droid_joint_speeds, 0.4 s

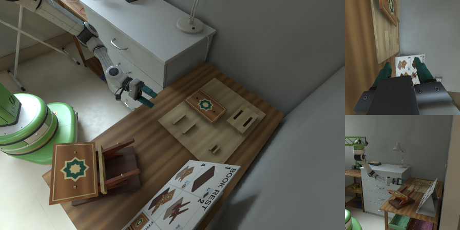R joints -37 40 113 93 -120 25 -20, 792 -363 105, 67 -73 -14, 20 -1 98, 66. Torso joints 438. Base. Camera 683 -876 776, 22 51 -83, 96 -28 9

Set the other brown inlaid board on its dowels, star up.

[0.30, 0.04, -0.41, -0.49, -0.02, 0.19, -0.02, 0.30, -0.002, 0.000, 0.000, 0.000]
